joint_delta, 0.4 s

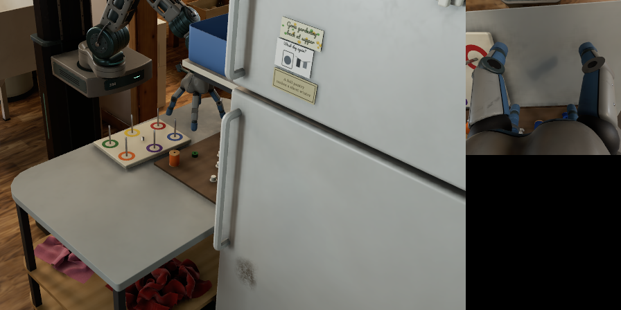R joints 19 -41 18 117 0 45 -22, 537 76 43, 0 0 -100, 72 69 0, 160, tips 0 -93 158, 93 0 158, 0 93 158, -93 0 158. Torso joints 530. Camera 1808 -1103 988, -57 62 -54, 70 71 7

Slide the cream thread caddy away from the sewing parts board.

R513503528515500457484500t500500500i500500500m500500500r500500500
